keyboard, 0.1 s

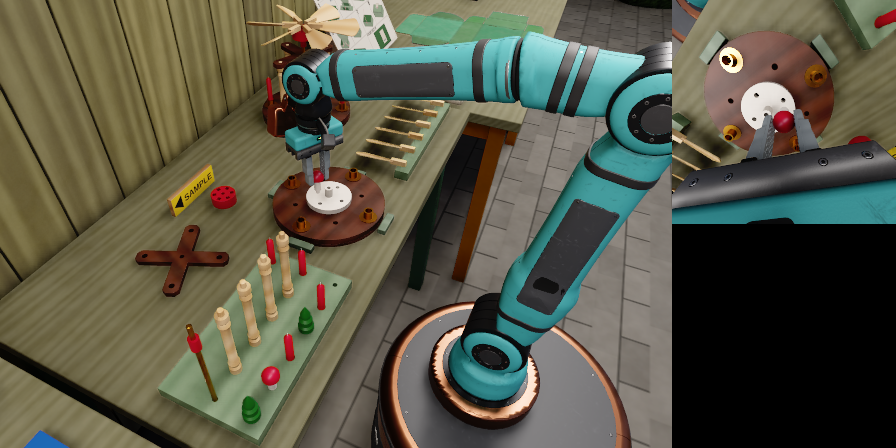R -41 631 822, 3 100 -3, -83 1 -56, 28. Camera 742, 0 68 73, 100 0 0

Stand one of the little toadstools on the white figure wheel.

> a1 f6 w8 x12
